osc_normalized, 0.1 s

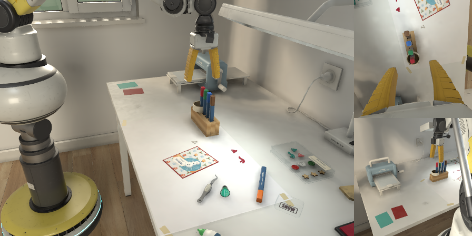R 241 -679 926, 0 0 -100, -71 71 0, 89. Camera -680 -1027 1280, 80 39 -46, 44 -90 0

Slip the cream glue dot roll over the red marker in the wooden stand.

[-0.001, 0.002, 0.013, 0.000, 0.000, 0.000, -0.59]
